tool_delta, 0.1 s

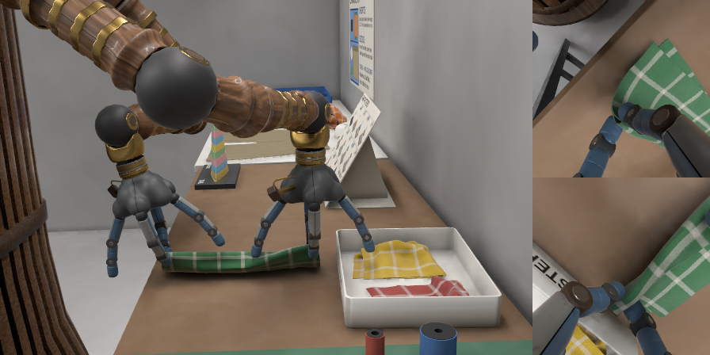R 76 463 1169, 0 100 0, -2 0 100, 0, tips 0 -8 179, 116 0 177, 0 12 179, -116 0 177. L -228 465 1168, 25 97 0, 0 0 100, 0, tips 0 9 180, 115 0 177, -1 -10 181, -115 0 177. Base. Camera 522, -1 26 97, 100 4 0

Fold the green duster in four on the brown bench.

R501485509500500500499t500525482i501500501m500465473r500500500 L503485509501500500499t500485491i500500500m501522487r500500500 B500500500
